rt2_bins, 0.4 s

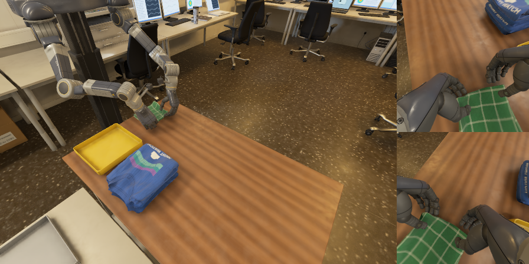R 571 -51 839, -47 38 -80, 87 1 -50, 28, tips 15 25 124, 21 68 125, 4 68 125, -13 69 121, -28 71 109. L 570 45 840, -46 -40 -80, -87 -1 50, 28, tips 15 -26 124, 21 -68 125, 4 -68 125, -13 -69 122, -28 -71 109. Base. Camera 1293 -529 1514, -46 57 -68, 77 64 1

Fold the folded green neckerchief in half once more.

0 131 128 139 129 120 128 170 128 126 128 128 129 128 128 130 128 128 130 128 128 130 128 130 128 139 127 119 128 171 128 129 128 128 126 128 128 126 128 128 126 128 128 127 128 128 128 128
